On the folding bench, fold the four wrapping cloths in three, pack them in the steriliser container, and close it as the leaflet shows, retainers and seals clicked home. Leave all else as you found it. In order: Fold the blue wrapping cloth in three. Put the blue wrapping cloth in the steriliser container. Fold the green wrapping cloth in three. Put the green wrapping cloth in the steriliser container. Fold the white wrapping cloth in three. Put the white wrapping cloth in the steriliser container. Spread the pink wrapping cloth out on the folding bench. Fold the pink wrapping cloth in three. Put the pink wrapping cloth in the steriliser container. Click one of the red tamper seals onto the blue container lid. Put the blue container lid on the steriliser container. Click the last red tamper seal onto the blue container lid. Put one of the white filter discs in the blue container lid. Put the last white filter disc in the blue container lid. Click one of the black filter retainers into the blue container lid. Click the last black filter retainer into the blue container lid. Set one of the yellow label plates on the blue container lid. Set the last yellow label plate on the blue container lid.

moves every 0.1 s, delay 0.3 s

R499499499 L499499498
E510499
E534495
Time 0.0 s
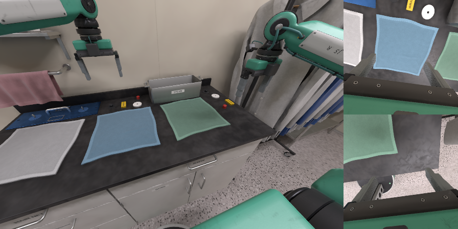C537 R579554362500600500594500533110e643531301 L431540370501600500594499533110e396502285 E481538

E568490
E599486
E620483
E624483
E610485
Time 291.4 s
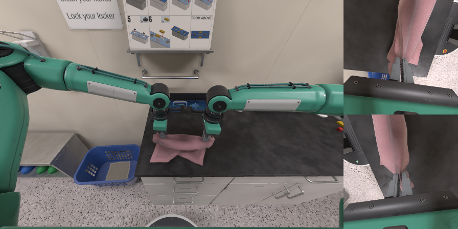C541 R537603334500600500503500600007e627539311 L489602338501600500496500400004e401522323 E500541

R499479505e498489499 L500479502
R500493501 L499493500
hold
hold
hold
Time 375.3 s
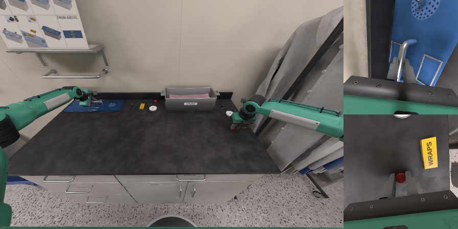C541 R594631371500598518600500500021e649558288 L355625432499576564502565424012e366563306 E500541

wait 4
R500494500 L500495498
R500489500 L500492497
R499487500500499500500 L500490496
R499486500e498494503 L501489495
R499479505500499501500e496491506 L501486490
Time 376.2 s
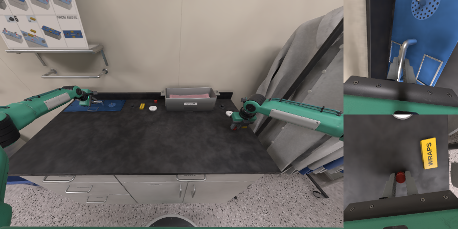C541 R594629372500598518600500500021e649558288 L355624432499577564502564423011e366562306 E500541

R499471510500498501500e494489509 L500485483
R498467512500498500500e496495507 L500486479e486489484
R497469511500498499500e492492512 L500486481
R499481507e494492509 L501489488
Re497495504
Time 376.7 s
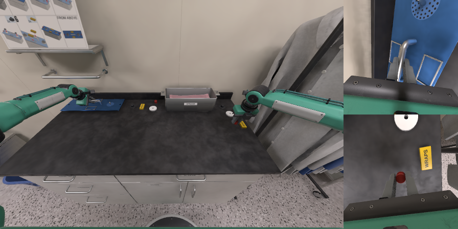C541 R593617376499598518600501503021e648554290 L355619426499577564502564423011e360557299 E500541

R501500500
hold
hold
hold
hold
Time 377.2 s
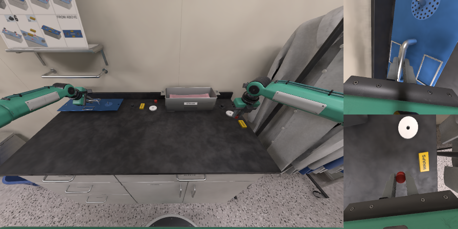C541 R593612378500598517600500504021e647551291 L355616424499577564502564423011e358555297 E500541

hold
hold
R501499498
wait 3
R499488507500498501500 L505490495
R498476515500497501500 L510482491
R497471518500497500500 L512478489501500501500
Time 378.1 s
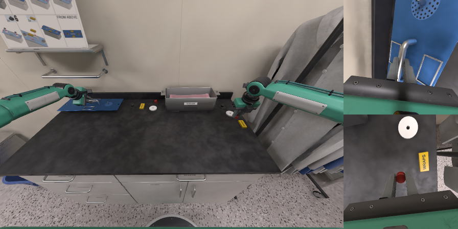C541 R593612378500598517600500504021e647551291 L355616424499577564502564423011e358555297 E500541

R496472518500497500500 L512478488
R496472518501497500500 L512479489e496489493
R497473518501497500500 L514479490e498488496
R497479520500497500500 L520479493
R497486521500497500500 L526480497
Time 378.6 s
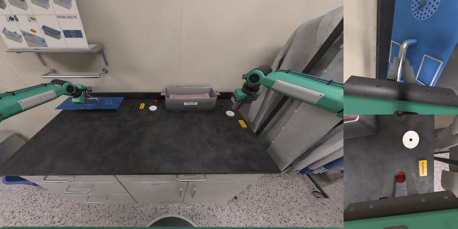C541 R591600387498599517600501509021e642547298 L360608419498576565501565424011e354550291 E500541

R497487522501497500500 L530480499
R497488522501497499500 L530480499
R496487522500497499500 L530479498
R496487521500497500500 L530480498e508489509
R496487521501497500500e479494518 L530481499e509488510
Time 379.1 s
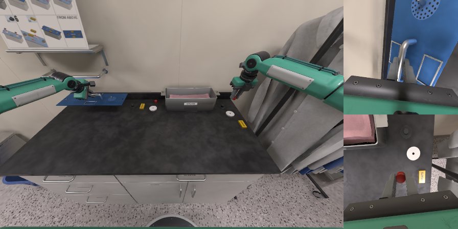C541 R589591398497598517599501515021e633544307 L372599417498577564501564423011e355546291 E500541

R497488521501498500500e478493517 L531481499e509490510
R497491518501498500500 L534486500e511493513
R498495515500498500500 L537492502e514494516
R498497514500498500500 L540495503e516494518
R497498514 L541495503e517494518
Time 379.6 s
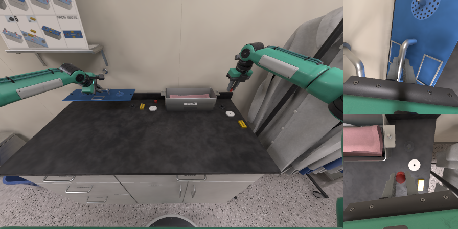C541 R586585411496598517598501520021e623541315 L388590418498576564501565424011e359540295 E500541

R497497514501498500500 L541494503e518495519
R497496514 L539495502e519495519
R497496514501498500500 L539495502e520495519
R497497514500498499500 L539495503e522495519
R497496514500498499500 L540494503e523495519
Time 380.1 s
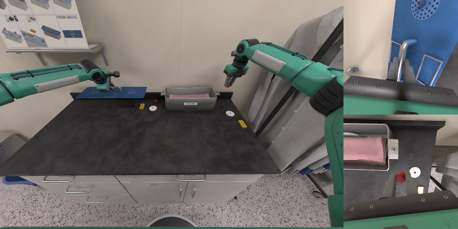C541 R584584419495598517597501523021e614541321 L409588420498577564501564423011e367537304 E500541

R497496512 L537495503e522497518
R499497507 L524495501501501499500e514500512
Le506500505
hold
hold
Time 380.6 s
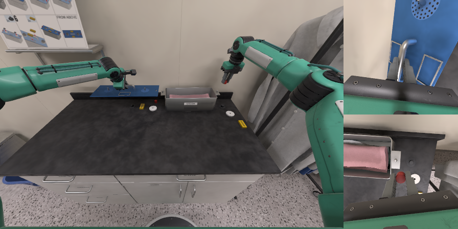C541 R582583427495599516596500526021e604540326 L430587422498577564501564423011e376534312 E500541

L500498498
R500499498
hold
L500498499
hold
hold
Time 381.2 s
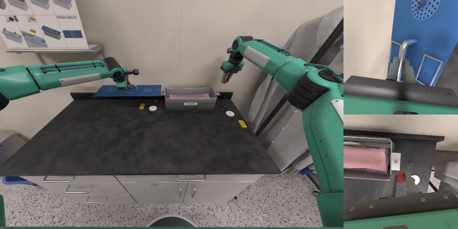C541 R583583427495598517597500526021e604540326 L430587423499576565501565424011e376534312 E500541

hold
L516498500
L532498501
L540498502
L538498502e528497518
L538497502500500500500
L537496501
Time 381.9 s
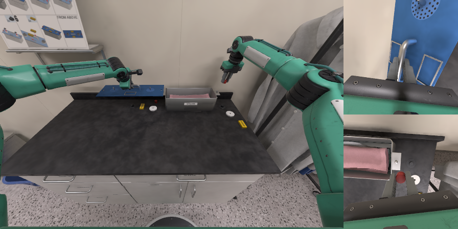C541 R583582427495598517597500526021e604540326 L439587424499576565501565424011e383534317 E500541

L538498501
L536498502
L537497502e532499514
L537497502e533499513
L537497501e532502512
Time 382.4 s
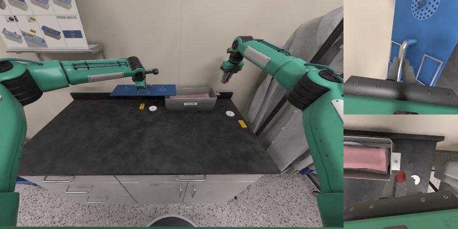C541 R583583427495598517597500526021e604540326 L459587426498577564501564423011e397533324 E500541

L536498501e533504512
L536498502e535504511
L536498502e535505510
L536498502e536506509
L536497502e537506508
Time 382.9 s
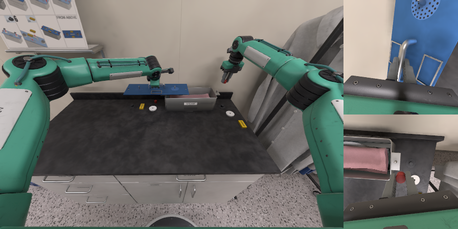C541 R582583427495598517597500526021e604540326 L479587428498577564501564423011e414532330 E500541

L536497501e538506507
L537497501e538508505
L536498501e540510505
L534498502e540510503
L531498501e538508501
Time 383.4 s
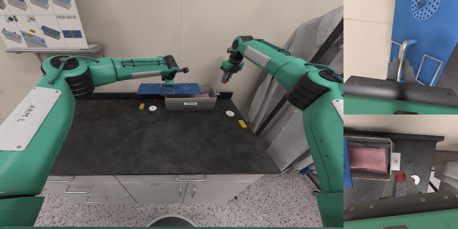C541 R582583427495598517597500526021e604540326 L499587430498577564501564423011e432534333 E500541

L527498501
L525498501
L525499501
L526499500
L524499500
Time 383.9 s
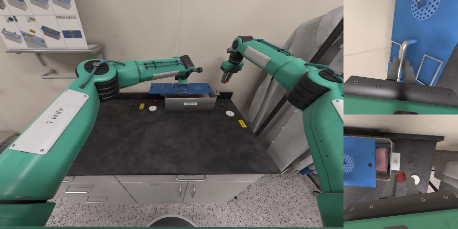C541 R582583427495598517597500526021e603540326 L516587432498577564501564423011e450538334 E500541

L517501499
L510503499
L506503499
L505503498
L503500498500499500500
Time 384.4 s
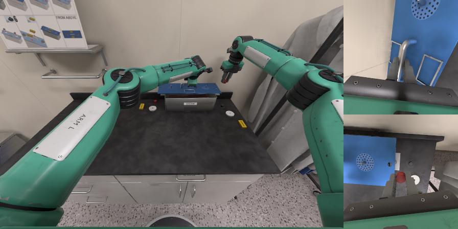C541 R582583427495598517597500526021e603540326 L528589433498577564501564423011e463543332 E500541

hold
L499497497
hold
hold
L498499498
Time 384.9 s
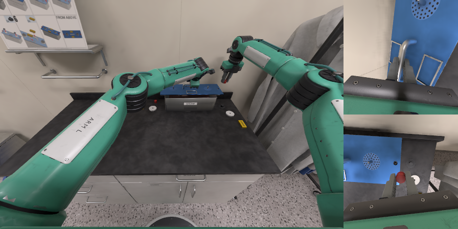C541 R582583427495598517597500526021e603540326 L531590434498577564502564423011e467545331 E500541

L497501498
L497502498
L497501499501501500500
hold
L498498498500500500500
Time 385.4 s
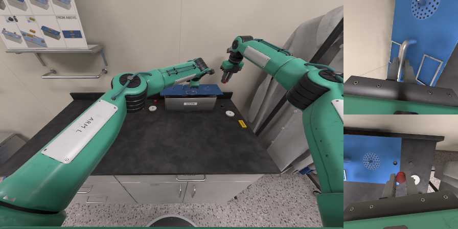C541 R582583427495598517597500526021e603540326 L530591434498577564502564423011e466545331 E500541

hold
hold
hold
hold
hold
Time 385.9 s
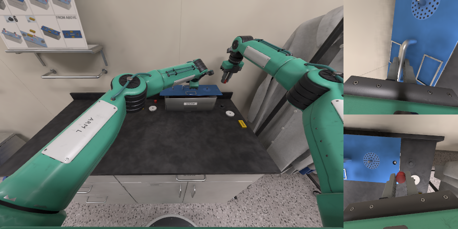C541 R582583427495598517597500526021e603540326 L530592434498577564501564423011e466545331 E500541

hold
L497497496
L496497496
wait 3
L500498498
L501498499
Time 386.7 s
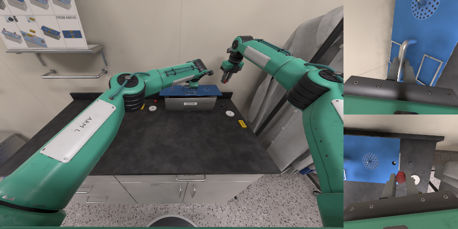C541 R582583427495598517597500526021e603540326 L530592434498577564501564423011e465545332 E500541

L501498499
hold
hold
hold
L498498497
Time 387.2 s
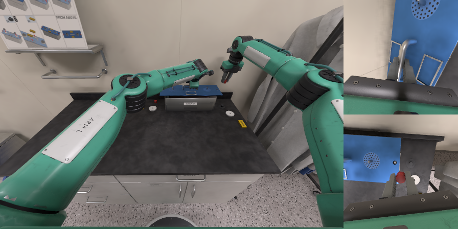C541 R582583427495598517597500526021e603540326 L530592434498577564501564423011e467546331 E500541

L499499497
L499500498
L499501498
L498501497
L498501497
L498501498
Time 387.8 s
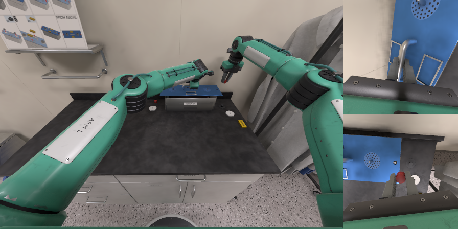C541 R582583427495598517597500526021e603540326 L530593434498577564501564423011e467546331 E500541

L499501498
L499501497
L499501497
L498501498
L498501498
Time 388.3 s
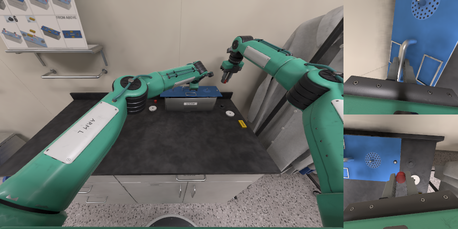C541 R582583427495598517597500526021e603540326 L530595434498577564501564423011e467547331 E500541

L498500497
L499500497
L499500498
L499502498
L498503498
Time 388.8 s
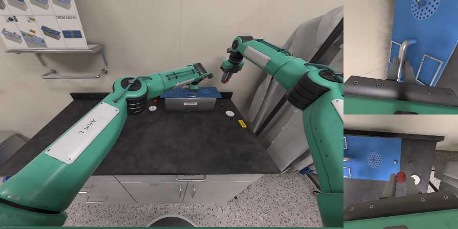C541 R582583427495598517597500526021e603540326 L530597434498577564502564423011e466548332 E500541

L499498498
hold
hold
L498498497
hold
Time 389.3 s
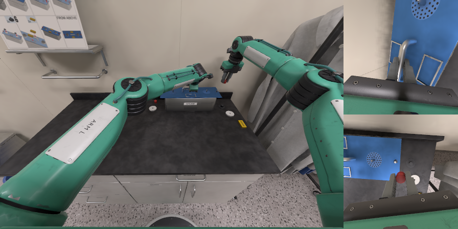C541 R582583427495598517597500526021e603540327 L531597434498577564501564423011e467548332 E500541

hold
L498499498500500500510
L498499498500500500503
L499499498500500500507
L499499498
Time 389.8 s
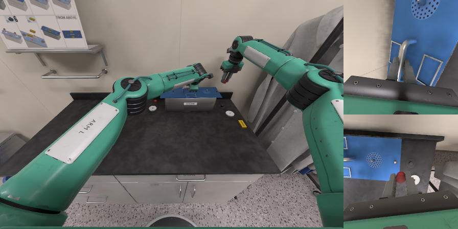C541 R582583427495598517597500526021e603540326 L530597434498577564501564423012e466548332 E500541

hold
hold
L498497496
L498490491
L498483486500500500503
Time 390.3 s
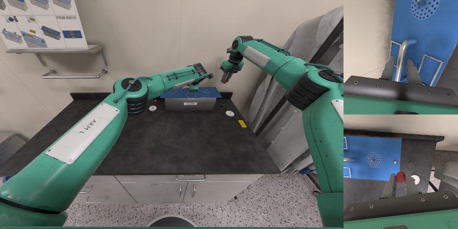C541 R582583427495598517597500526021e603540326 L530597434498577564501564423028e467548332 E500541

L497482484
L496483485
L496484486
L497486487
L498491492
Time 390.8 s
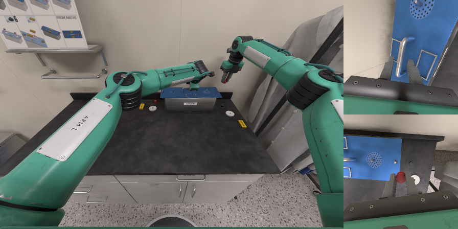C541 R582583427495598517597500526021e603540326 L530591429498577564501564423031e460542333 E500541

hold
hold
hold
hold
R497502499500502500500 L487497495499498496500
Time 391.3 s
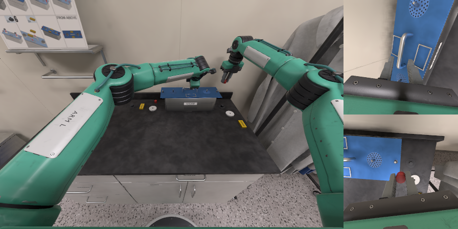C541 R582583427495598517597500526021e603540327 L529586425498577564501564423031e457539333 E500541

R495505500500503500500 L475495493498496492500e469494504
R493507501500504500500 L468494493497495490500e463493504
R494507502500504499500 L470494493497495491500
R496508501501504500500 L472494493497495491500
R496508501501504500500 L472495493497495491500
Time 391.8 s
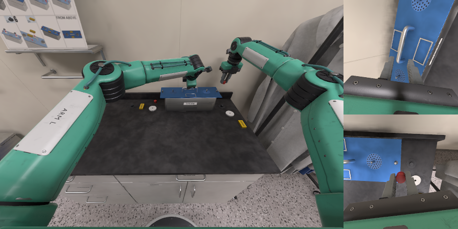C541 R581585428496599517598501522021e602541327 L521585423502578562511562422031e445536334 E500541

R497507501500504500500 L471495492497495491500
R495506501500504500500 L471495493497495491500
R495505501500504500500 L469498496497495491500e470504498
R496505500500504500500 L469502498496494491500e472505497
R497505500500503500500 L469504499495494491500
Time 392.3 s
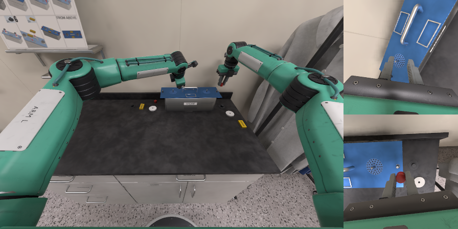C541 R579590430497598517599500515021e600543328 L507583420510580559528554421031e426535333 E500541

R498504500500503500500 L470504499496495491500
R498504500500504500500 L469504498496494491500
R498504500501504499500 L468504499496494491500
R497504500501504499500 L469503499496494491500e476509494
R498504500500504500500 L470504499496494491500e477508493
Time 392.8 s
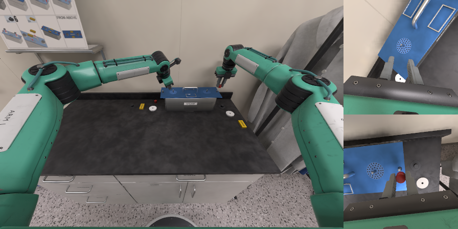C541 R578593431498599517600500508021e599545329 L490585420517582554545542421031e409539331 E500541

R498504500500503501500 L470504499496495491500
R498504500500503500500 L470505499496495491500
L474508502495494492500
R498500498500501500500 L479513505494493493500
R500499498 L482515506495493493500
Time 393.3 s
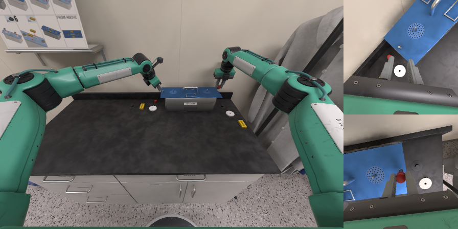C541 R577595432500598517600500501021e597546330 L474587420526582550559528424031e394544326 E500541

L482515506495493493500
L480515506495493493500
L481515506495494493500
L481515506495494493500e499512501
L483516506495494494500e500510500
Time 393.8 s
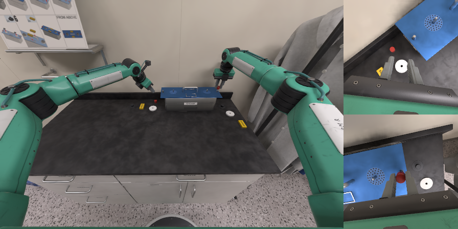C541 R577596432500599517600500500021e597546330 L464595423531583545571511431031e390551324 E500541

L493519509497497496500
L504523513
L509525516500501500500
L509526516500502501500
L508526514
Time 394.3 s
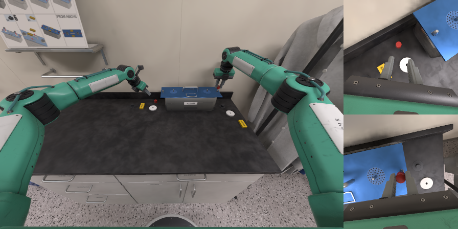C541 R577595432500598517600500500021e597546330 L458605429536583542576500436031e391557325 E500541

L508524513501501500500
L504513508
L501504501
L500498498500500500500
hold
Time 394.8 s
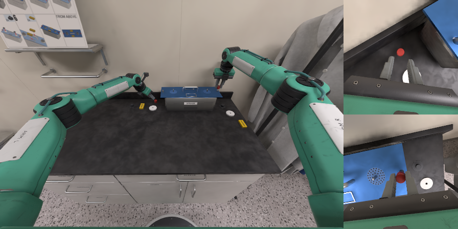C541 R577595432500599517600500500021e597546330 L462618436537584541575500434031e401565329 E500541

L500499499
hold
hold
R499499498 L501498499
R498499497 L501499499
